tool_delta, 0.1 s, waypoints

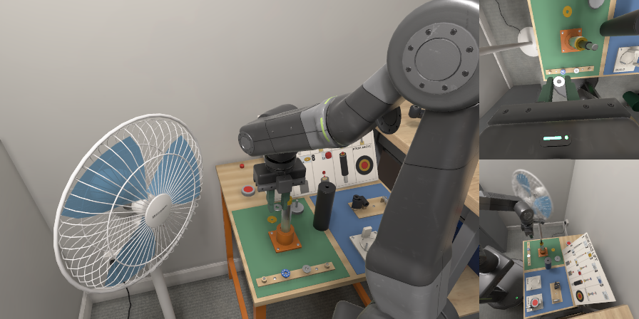R 74 548 572, -1 100 0, 97 1 22, 23. Base. Camera 765, -2 58 81, 100 3 0

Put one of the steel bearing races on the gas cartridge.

R516513477500500499477
